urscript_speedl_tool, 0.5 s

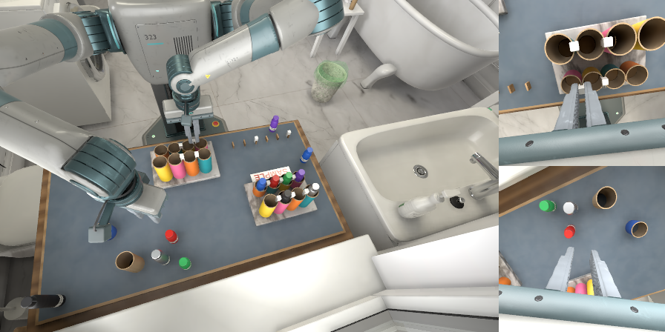R -179 588 170, 0 100 2, -97 0 25, 30. L -112 665 454, 0 100 0, -96 0 -27, 11. Base. Camera 778, 10 88 47, 99 -11 0

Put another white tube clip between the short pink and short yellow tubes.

speedl(in_tool([0.101, -0.045, 0.046, 0.00, 0.00, 0.00]), a=5) # right
rq_move(195) # right
speedl(in_tool([0.000, 0.000, 0.000, 0.00, 0.00, 0.00]), a=5) # left
rq_move(255) # left
set_base([0.000, 0.000, 0.000])
